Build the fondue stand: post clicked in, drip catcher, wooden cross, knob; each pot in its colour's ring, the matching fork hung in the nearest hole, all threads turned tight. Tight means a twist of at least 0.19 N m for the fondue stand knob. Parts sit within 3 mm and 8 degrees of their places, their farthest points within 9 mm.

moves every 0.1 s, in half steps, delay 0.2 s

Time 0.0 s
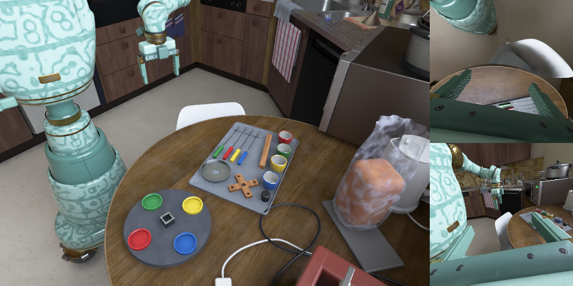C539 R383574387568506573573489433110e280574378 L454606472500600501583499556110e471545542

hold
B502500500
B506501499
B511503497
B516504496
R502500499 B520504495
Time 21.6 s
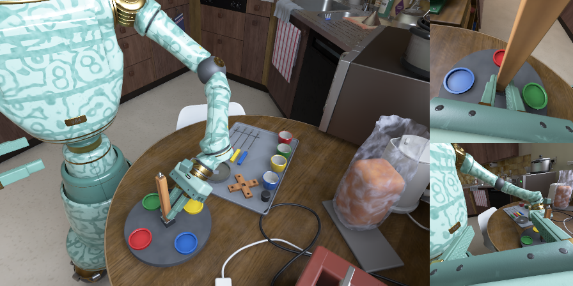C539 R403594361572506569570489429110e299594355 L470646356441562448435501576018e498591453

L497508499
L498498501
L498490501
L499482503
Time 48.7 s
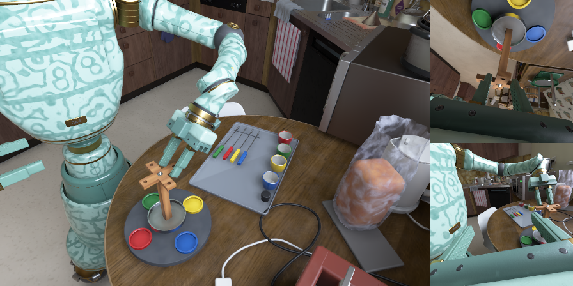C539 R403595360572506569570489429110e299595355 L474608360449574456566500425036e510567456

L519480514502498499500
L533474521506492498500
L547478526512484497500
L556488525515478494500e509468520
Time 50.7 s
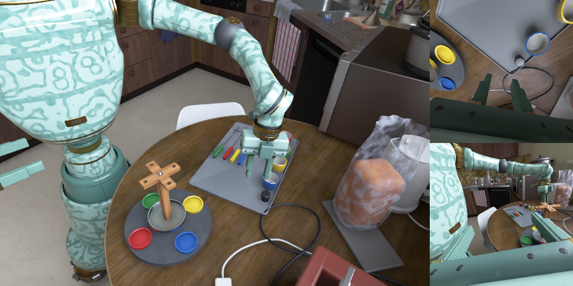C539 R403595360572506569570489429110e299594355 L530630377492598484600508499036e510562451

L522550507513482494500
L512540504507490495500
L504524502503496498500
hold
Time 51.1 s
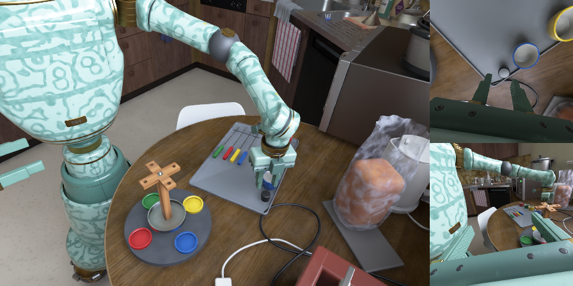C539 R403595360572506569570489429110e299594355 L538642380498600497598502520036e506567441

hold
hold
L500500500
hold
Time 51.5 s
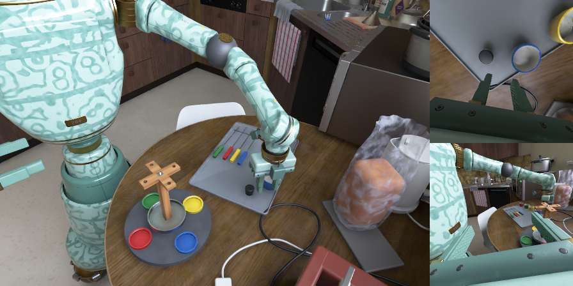C539 R403595360572506569570489429110e299594355 L540646380500600500597500523036e505569439

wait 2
L492500506500500500505e506492508
L483502511
L469502519
L458506524
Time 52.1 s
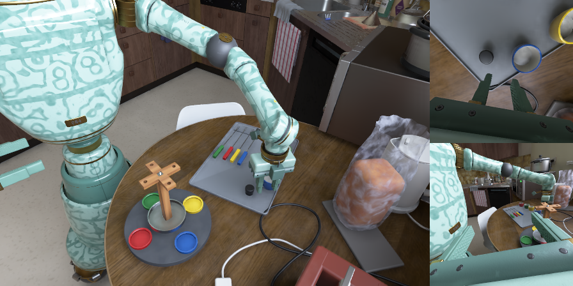C539 R403595360572506569570489429110e299594355 L539647381500600499597500523041e505568440

L460512523
L468518517
L481524511
L492528506
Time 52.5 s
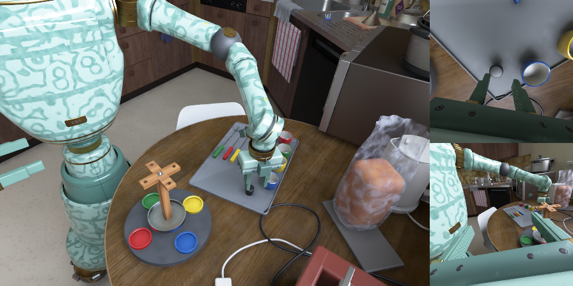C539 R403595360572506569570489429110e299594355 L532648384500600500597500523041e508567448

L497522502
L498514501
hold
hold
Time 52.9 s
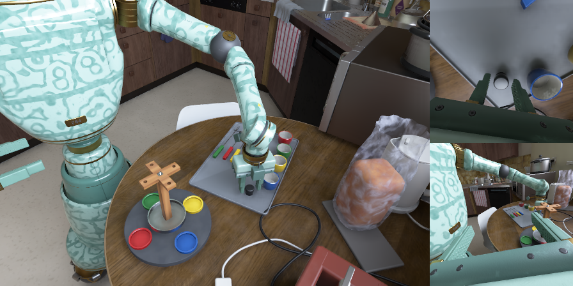C539 R403595360572506569570489429110e299594355 L529654386500600500597500523041e507570448

L500498500497500499460
hold
L500500500500500500500
hold
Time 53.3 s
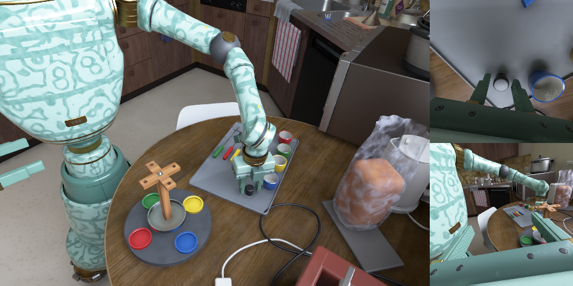C539 R403595360572506569570489429110e299594355 L529655386500600499597500523027e507570449

hold
hold
L498490501
L498478501
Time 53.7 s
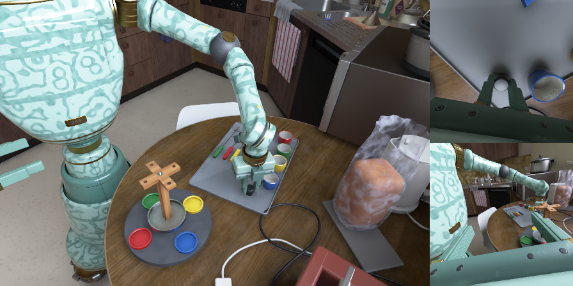C539 R403595360572506569570489429110e299594355 L529655386500600499597500523026e507570448

L496456498502494499500
L489436495502486499500
L480428492500478500500
L473428489501470502500e511458505
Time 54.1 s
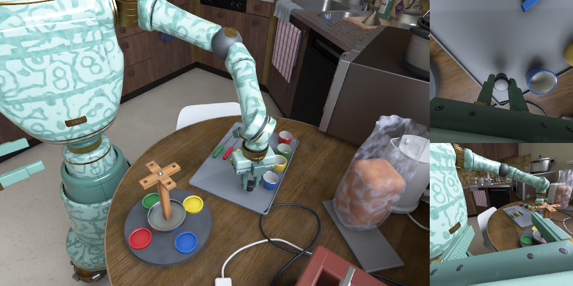C539 R404595360572506569570489429110e299594355 L528650386501600499597500525026e509568450

L465430485501466502500
L460430481501466502500
L457430479501466502500
L454430478500466500500
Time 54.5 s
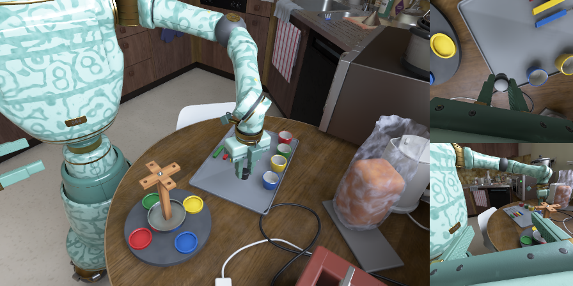C539 R403595360572506569570489429110e299594355 L521632383500600499588500548026e511559451

L454434478500466500500
L454438478501466502500
L455442480501464502500
L455446480500464500500
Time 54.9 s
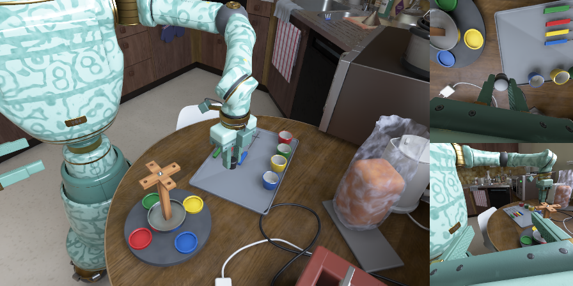C539 R403595360572506569570489429110e299594355 L511617378500600500572500569026e511551449

L456450482500466500500
L457452479498466501500
L449454474500468500500
L439458471500468500500
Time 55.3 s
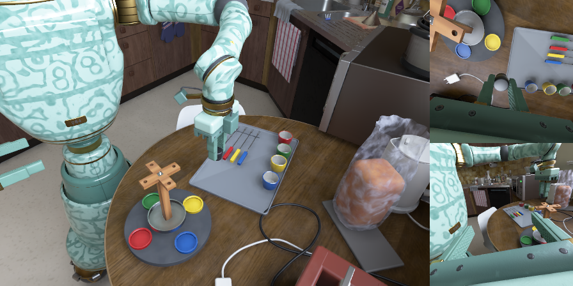C539 R403595360572506569570489429110e299594355 L502607373500600500554500584026e510544444

L429464466500468500500
L423474465500468500500
L426490466498468501500
L433504468498468501500
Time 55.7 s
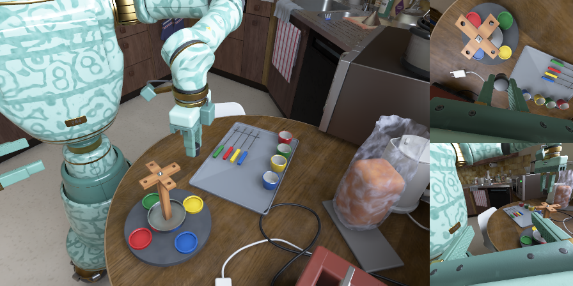C539 R403595360572506569570489429110e299594355 L489598367500600500531500595026e506537436

L444516475501470502500
L457522479498474501500
L472522488498484501500
L487516495500492500500
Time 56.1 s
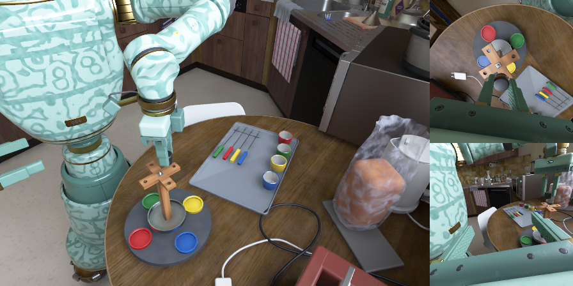C539 R403595360572506569570489429110e299594355 L473599359499600500505500600026e500534426

L494508499
hold
hold
hold
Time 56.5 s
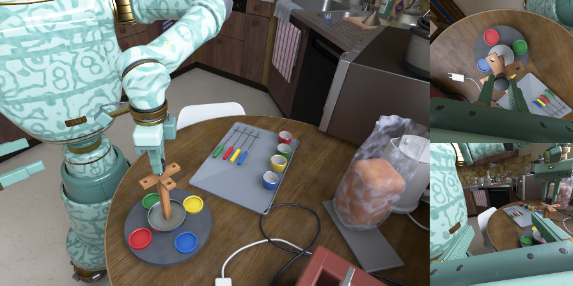C539 R403595360572506569570489429110e299594355 L470602357500600500499500600026e498535422

hold
L500502500
L500504500
L499508498499500498500
L497510499
L498508501
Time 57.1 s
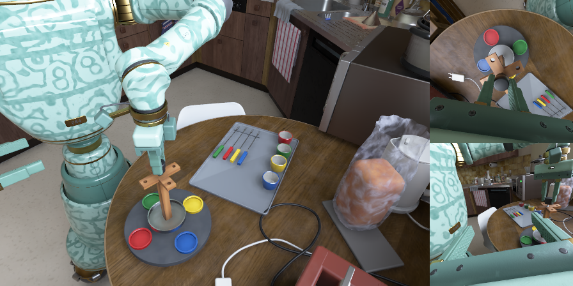C539 R403595360572506569570489429110e299594355 L470602357500600500499500600026e498535422

hold
L500500500
hold
hold
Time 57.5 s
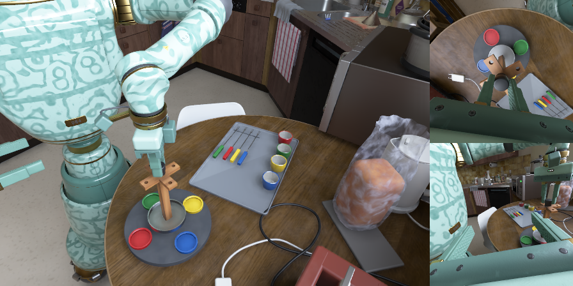C539 R403595360572506569570489429110e299594355 L470604357500600499499501600026e498536422

L500500500500526500500
L500500500500554500500
L500500500500574500500
L500500500500590500500
L500500500500600500500
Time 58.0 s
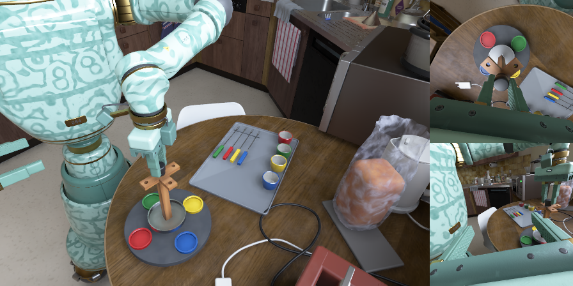C539 R403595360572506569570489429110e299594355 L470604357500600499526501597026e498538422

L500500500502600499500
L499500498502598499500
L499500498502600499500
L499500498502600499500
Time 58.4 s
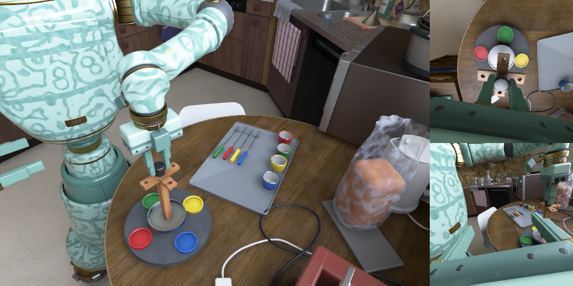C539 R403595360572506569570489429110e299594355 L470604357500600499585501553026e499543423

L499500498500600500500
L499500498500600500500
L499500498499600498500
L499500498499598498500
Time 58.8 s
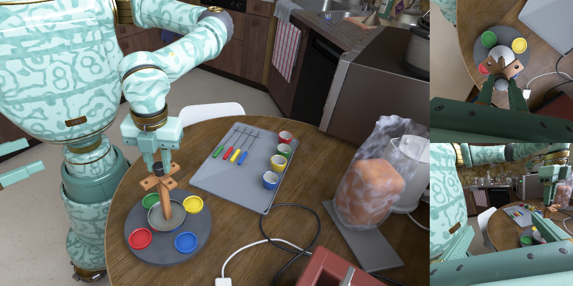C539 R403595360572506569570489429110e299594355 L470604358499600500598501479026e499548423

L499498498499598498500
L499498498499600498500
L499498498499600498500
L499498498499600498500
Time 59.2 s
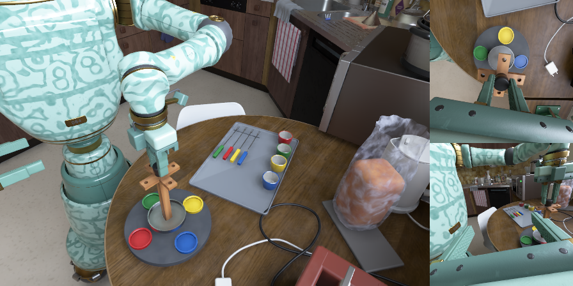C539 R403595360572506569570489429110e299594355 L470604358500600500564500423026e499553423

L499498498499600498500e492532498
L499498498500600500500
L499498498500600500500
L499498498499600498500
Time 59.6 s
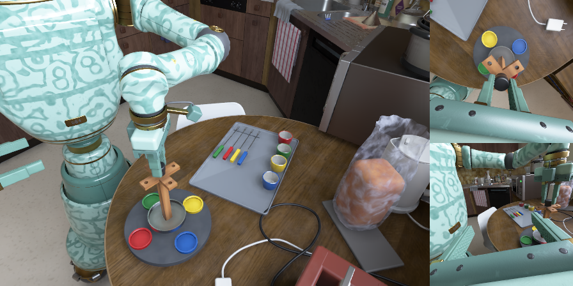C539 R403594360572506569570489429110e299594355 L470605358500600500482500402026e498559423

L499498498499600498500
L499498498500600500500
L499498498500598500500e487530495
L501498497499598498500
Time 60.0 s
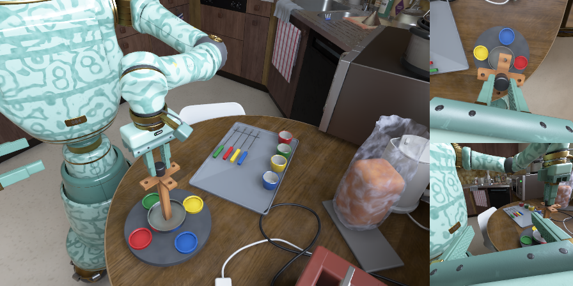C539 R403595360572506569570489429110e299594355 L470605358500600500419500442026e496565423

L501498497499600498500
L501498497499600498500
L501498497499598498500e497504499
L501498497499582498500
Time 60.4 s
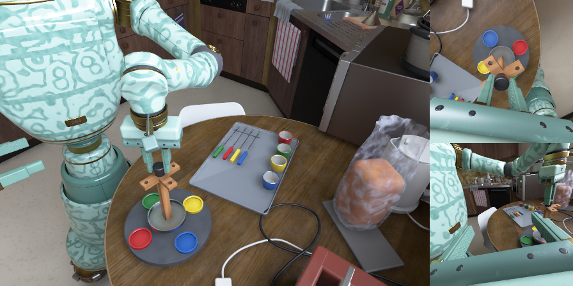C539 R403594360572506569570489429110e299594355 L470605358500600500401500514026e494571422

L501498497499562498500
L501496497498534497500
hold
L501496497499502498500
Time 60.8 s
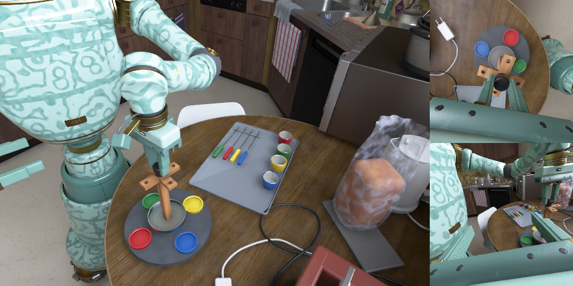C539 R403595360572506569570489429110e299594355 L470605358500600500423499564026e493573422

hold
hold
L501498497497498499514
hold
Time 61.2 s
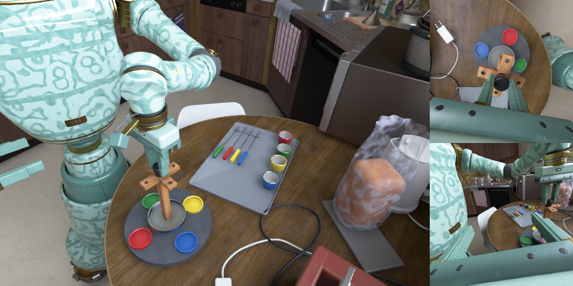C539 R403595360572506569570489429110e299594355 L470605358500600500425500566026e492573422

hold
L498498501
L498498501500496500500
L501498502500474500500
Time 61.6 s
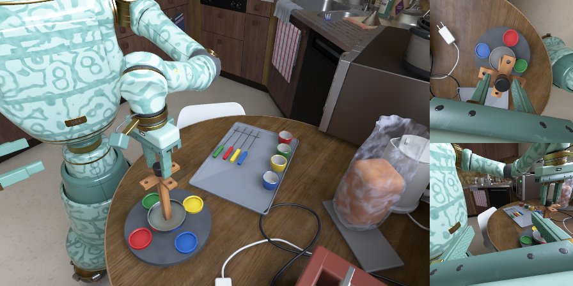C539 R403595360572506569570489429110e299594355 L470605357500600499424500565040e492573422

L501500502500448500500
L498498501500424500500
L498498501500404500500
L500498500500398500500
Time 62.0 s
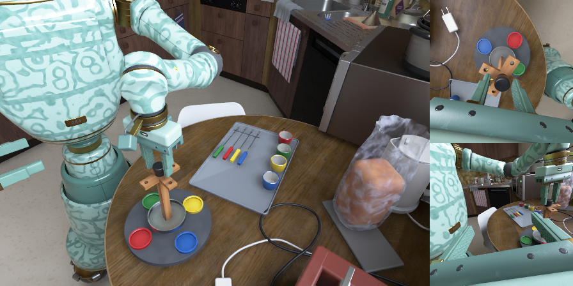C539 R403595360572506569570489429110e299594355 L470605357500600499413500549040e493571422

L498500501498396501500
L498500501498396501500
L499498503498396501500
L501498502500396500500
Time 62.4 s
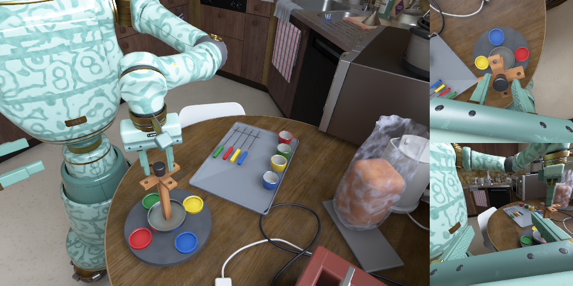C539 R403595360572506569570489429110e299594355 L470605357501600500403501475040e496564423

L500500500500396500500
L498500501498396501500
L498498501498396501500e505482504
L501498502501396502500
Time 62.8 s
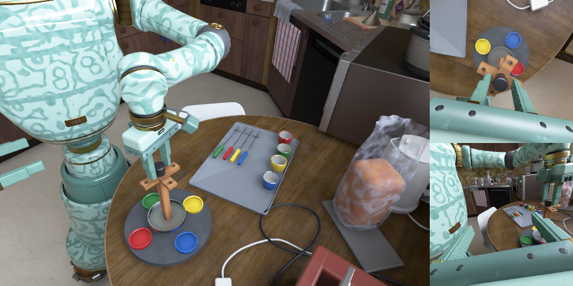C539 R403595360572506569570489429110e299594355 L470605357501600500451500413040e498558423

L501500502501396502500
L498500501498396501500
L498498501498396501500
L499498503500398500500
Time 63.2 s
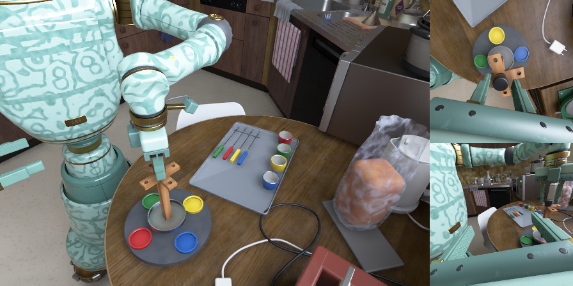C539 R403595360572506569570489429110e299594355 L470605357500600500539500408040e499553423

L500498500500396500500
L498498501500396500500
L499500503500396500500
L499500503498396501500
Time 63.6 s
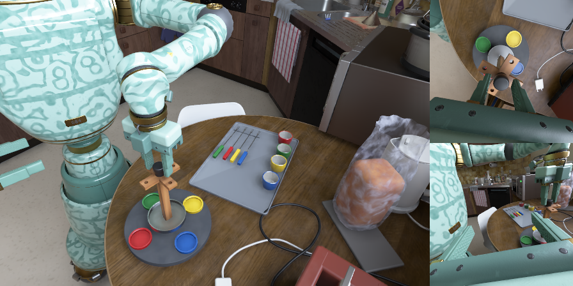C539 R403595360572506569570489429110e299594355 L470605357500600500593500464040e499547423

L500498500498396501500
L500498500500396500500
L498500501500396500500
L498500501498396501500
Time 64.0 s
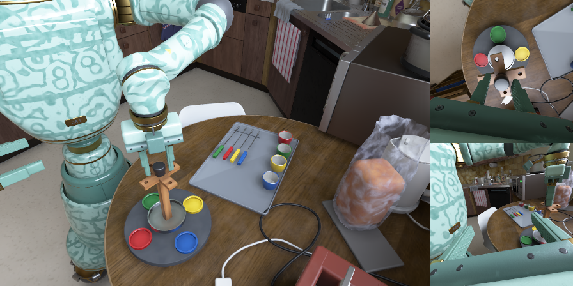C539 R403595360572506569570489429110e299594355 L470605357500600500591500542040e499541423

L499498503498400501500
L501498502500416500500
L500498500500436500500
L498498501500464500500
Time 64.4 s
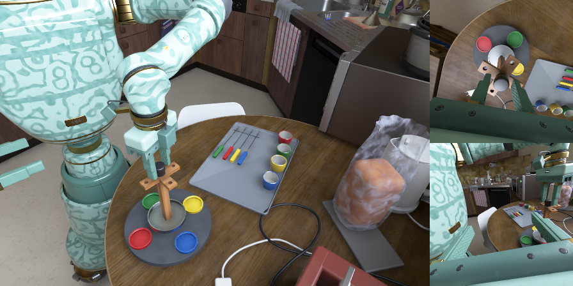C539 R403595360572506569570489429110e299594355 L470605357500600499536501593040e498535422

hold
L500500500
L500500500500500500460
hold
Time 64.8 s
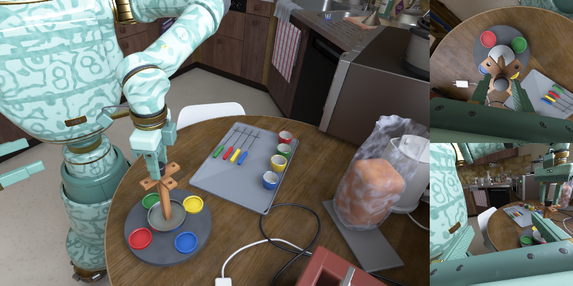C539 R403595360572506569570489429110e299594355 L470604357500600500514500599040e497532422

hold
hold
L500498500500504500500
L500498500500526500500
L500498500500552500500
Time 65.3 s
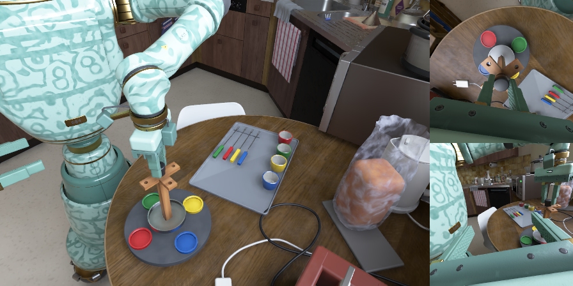C539 R403595360572506569570489429110e299594355 L470605357500600500514500599026e497532421

L500498500500578500500
L500498500500596500500
L500498500500604500500
L500498500500606500500
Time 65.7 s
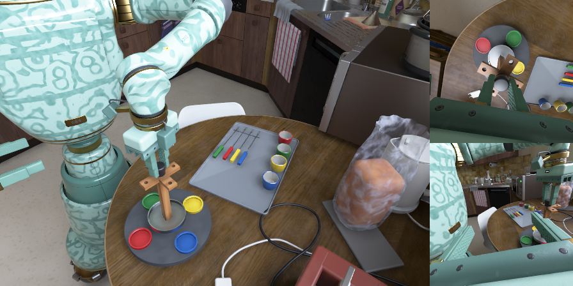C539 R403595360572506569570489429110e299594355 L470605357500600500549500587026e498535422

L500498500500604500500
L500498500500604500500
L499498498500604500500
L499498498502604499500
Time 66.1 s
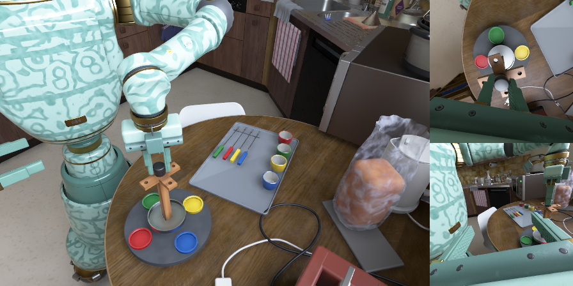C539 R403595360572506569570489429110e299594355 L470605357499600500599501516026e499542423

L499498498499604498500
L499496498499604498500
L499496498500604500500
L499496498500604500500
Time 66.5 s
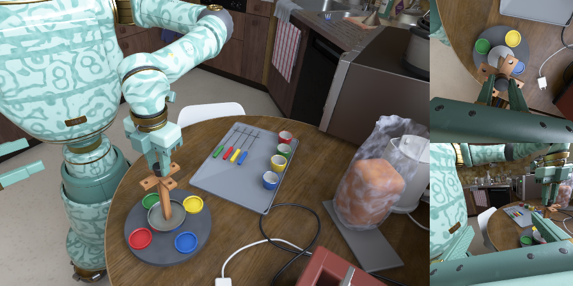C539 R403595360572506569570489429110e299594355 L470605357500600500580500440026e499547423

L499496498499604498500
L499496498499606498500
L499496498500606500500
L499496498500604500500
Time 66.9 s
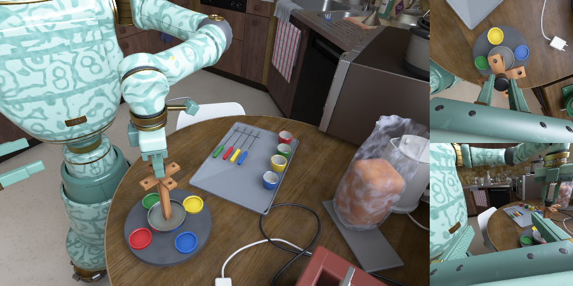C539 R403595360572506569570489429110e299594355 L470605357500600500512500401026e499553423

L499496498499604498500e494530499
L499496498499604498500
L499496498500604500500
L501496497499604498500
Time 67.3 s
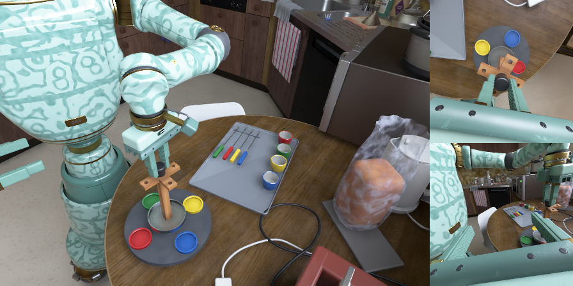C539 R403595360572506569570489429110e299594355 L470605358500600500437500423026e498559423

L501496497499606498500
L501494497499606498500e488530496
L501494497499604498500
L498494497499604498500
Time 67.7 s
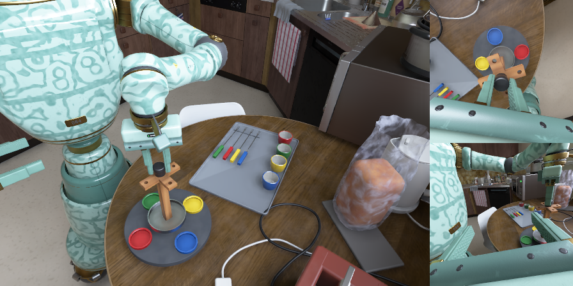C539 R403595360572506569570489429110e299595355 L470605358500600500400500492026e496565423

L498494497499604498500
L499494498499602498500
L499494498499586498500e483526497
L501494497497566499500
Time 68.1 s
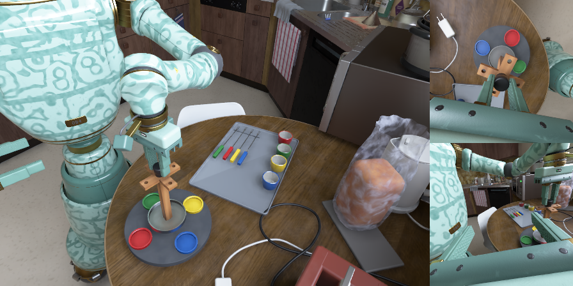C539 R404595360572506569570489429110e299595355 L470605358500600500425500566026e494571422

L499494498497536499500
L498494497499512498500
hold
hold
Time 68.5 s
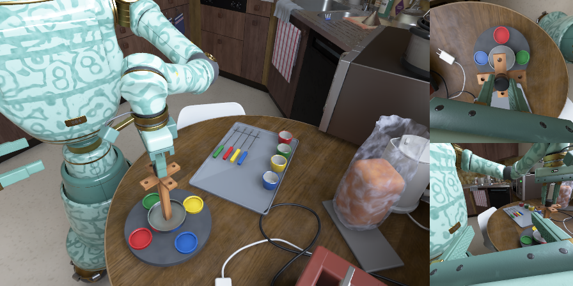C539 R403595360572506569570489429110e299594355 L470605358500600500457500590026e491576422

L499494498497498499514
hold
hold
L497500499500500500500
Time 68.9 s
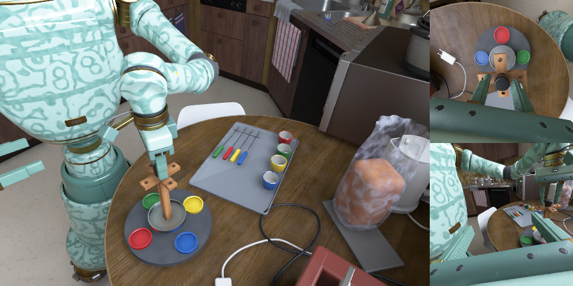C539 R403595360572506569570489429110e299594355 L470605357500600499457501590040e491575422

L498500501500496500500
L498500501500474500500
L498498501500448500500
L500498500500424500500
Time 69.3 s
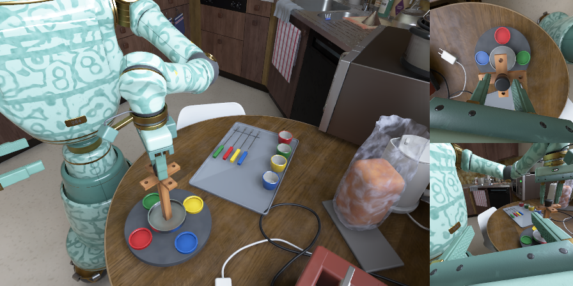C539 R403595360572506569570489429110e299594355 L470605357500600499453501588040e491575422

L501498502498406501500
L501498502498398501500
L498500501499396503500e511476502
L498500501499398503500
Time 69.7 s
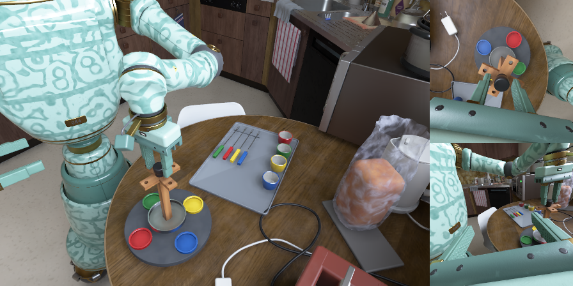C539 R403595360572506569570489429110e299594355 L470605357501600499410501544040e494570422

L498498501500398500500
L501498502500396500500
L501500502500396500500
L499500503498396501500
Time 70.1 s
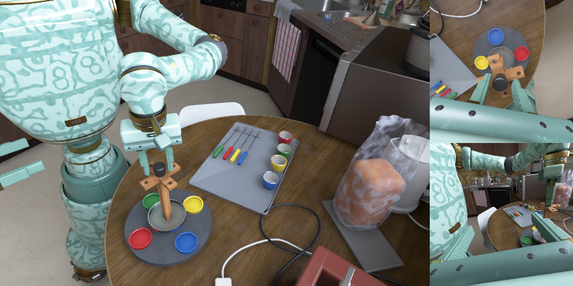C539 R403595360572506569570489429110e299594355 L470605357501600500406501467040e496564423

L498498501498396501500e506480501
L500498500500398500500
L500498500500398500500
L498498501498398501500
